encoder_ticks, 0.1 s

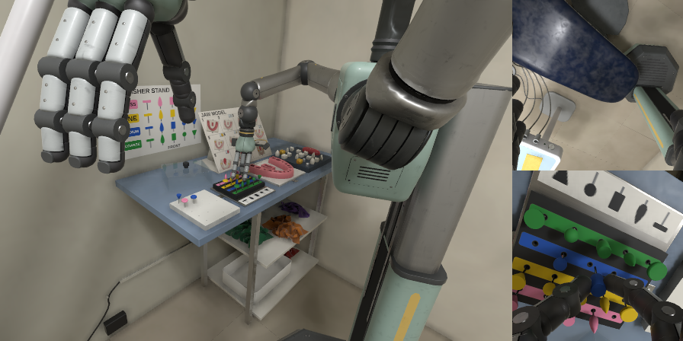R joints 106 62 -119 119 -70 4 51, 437 -299 89, -2 11 -99, -6 99 11, 9, tips 0 -14 145, 23 88 140, 0 12 147, -23 90 140. L joints 16 147 -3 112 -83 57 -165, 320 460 457, 0 0 -100, 0 -100 0, 126, tips 0 76 145, 23 -74 147, 0 -74 147, -23 -74 147. Torso joints 773. Base. Camera 164 676 520, 21 -90 -39, -97 -25 7
3258,2756,699,3397,1255,2098,2627,9,0,-14,145,23,88,140,0,12,147,-23,90,140,2234,3716,2019,3322,1098,2698,174,126,0,76,145,23,-74,147,0,-74,147,-23,-74,147,773,0,0,2048

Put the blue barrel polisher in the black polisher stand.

3257,2757,699,3397,1255,2096,2626,0,0,-7,143,23,92,138,0,1,143,-23,92,139,2233,3716,2019,3321,1098,2698,175,126,0,76,145,23,-74,147,0,-74,147,-23,-74,147,773,0,0,2048
